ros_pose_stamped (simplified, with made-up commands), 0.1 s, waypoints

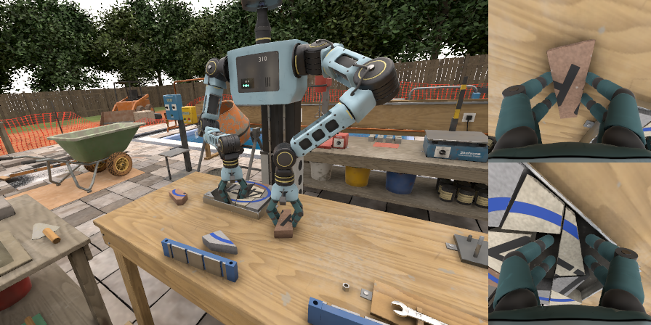R 323 -13 36, -2 -3 -100, 64 -77 1, 44, tips 18 -30 131, 19 31 131, -19 31 131, -19 -31 131. L 367 230 31, 0 0 -100, 33 -94 0, 40, tips 19 27 130, 19 -29 131, -19 -26 131, -19 23 131. Base. Camera 943 489 458, -77 -54 -33, -55 83 -7
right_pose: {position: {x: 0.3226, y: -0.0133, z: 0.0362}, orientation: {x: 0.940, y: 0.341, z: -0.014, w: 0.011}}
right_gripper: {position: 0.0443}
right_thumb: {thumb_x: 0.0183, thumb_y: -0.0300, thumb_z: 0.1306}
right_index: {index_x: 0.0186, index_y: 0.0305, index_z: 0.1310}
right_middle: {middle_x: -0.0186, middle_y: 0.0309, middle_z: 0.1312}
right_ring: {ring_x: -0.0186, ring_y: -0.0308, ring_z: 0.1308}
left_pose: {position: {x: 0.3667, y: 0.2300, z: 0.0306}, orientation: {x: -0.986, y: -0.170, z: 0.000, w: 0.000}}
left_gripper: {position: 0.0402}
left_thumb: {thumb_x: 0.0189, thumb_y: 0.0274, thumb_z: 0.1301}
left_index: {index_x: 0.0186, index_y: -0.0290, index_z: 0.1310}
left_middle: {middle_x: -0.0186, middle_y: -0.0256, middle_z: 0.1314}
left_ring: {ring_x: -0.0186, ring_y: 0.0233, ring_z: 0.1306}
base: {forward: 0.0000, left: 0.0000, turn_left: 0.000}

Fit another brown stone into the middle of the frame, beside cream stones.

right_pose: {position: {x: 0.3233, y: -0.0139, z: 0.0549}, orientation: {x: 0.940, y: 0.341, z: -0.014, w: 0.011}}
right_gripper: {position: 0.0475}
right_thumb: {thumb_x: 0.0183, thumb_y: -0.0325, thumb_z: 0.1305}
right_index: {index_x: 0.0186, index_y: 0.0330, index_z: 0.1310}
right_middle: {middle_x: -0.0186, middle_y: 0.0329, middle_z: 0.1312}
right_ring: {ring_x: -0.0186, ring_y: -0.0333, ring_z: 0.1309}
left_pose: {position: {x: 0.3670, y: 0.2295, z: 0.0472}, orientation: {x: -0.986, y: -0.170, z: -0.001, w: 0.000}}
left_gripper: {position: 0.0258}
left_thumb: {thumb_x: 0.0187, thumb_y: -0.0044, thumb_z: 0.1165}
left_index: {index_x: 0.0186, index_y: 0.0186, index_z: 0.1043}
left_middle: {middle_x: -0.0186, middle_y: 0.0186, middle_z: 0.1053}
left_ring: {ring_x: -0.0186, ring_y: -0.0184, ring_z: 0.1055}
base: {forward: 0.0002, left: 0.0001, turn_left: 0.000}
